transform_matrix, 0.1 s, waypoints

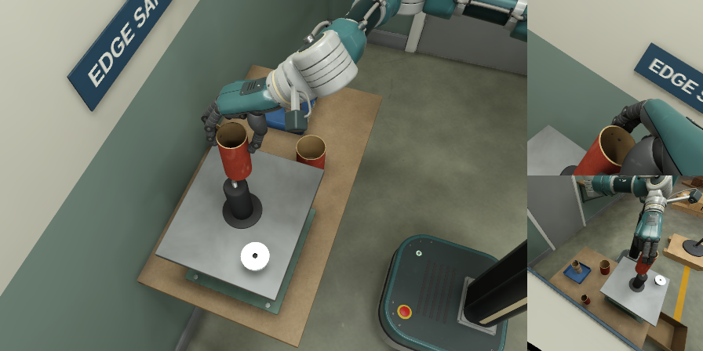R 596 178 1150, 20 23 -95, 96 14 24, 49, tips 15 12 125, 24 76 125, 6 76 125, -10 43 56, -22 42 51. Base. Camera 345 521 1758, 25 -43 -87, -92 -38 -8
matrix: -0.183 0.962 0.201 0.596 0.965 0.137 0.226 0.178 0.190 0.235 -0.953 1.150; gripper: 0.049; thumb: 0.015 0.012 0.125; index: 0.024 0.076 0.125; middle: 0.006 0.076 0.125; ring: -0.010 0.043 0.056; little: -0.022 0.042 0.051
base: 0.000 0.000 0.000

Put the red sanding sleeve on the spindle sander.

matrix: -0.222 0.955 0.199 0.603 0.957 0.174 0.231 0.200 0.186 0.241 -0.952 1.148; gripper: 0.035; thumb: 0.016 0.026 0.123; index: 0.023 0.071 0.125; middle: 0.006 0.069 0.124
